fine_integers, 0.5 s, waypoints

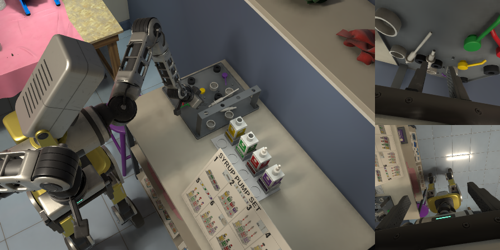R 340 -25 587, 0 0 -100, 0 -100 0, 110. L -5 637 72, 6 66 -75, -100 5 -3, 37. Base. Camera 642 -20 1302, -40 36 -84, 62 78 4
34042,-2519,58656,-31395,19,-3,11000,-491,63716,7178,-17475,18173,6264,3656,0,0,0

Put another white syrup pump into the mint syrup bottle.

34037,-2509,58642,-31398,20,-6,11000,729,65184,5748,-16244,18918,6437,3656,1,-2,4
